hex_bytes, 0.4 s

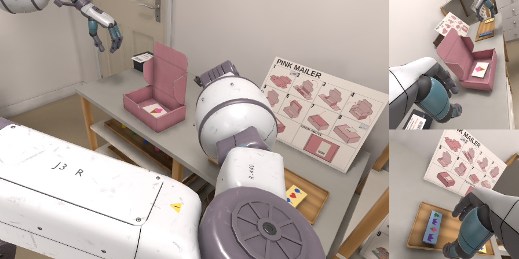R 182 506 640, 2 100 -5, 85 1 53, 68, tips 21 14 153, 30 102 154, 6 103 154. L -329 417 1074, 7 100 0, -100 7 7, 25, tips 21 -36 153, 30 -81 154, 6 -81 154. Base. Camera 641, 5 60 80, 100 -9 0

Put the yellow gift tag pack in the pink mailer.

60490381F8237FBBAF6D5800800800800800800800800800800800800800800800CA8800800800800800800800800800800800800
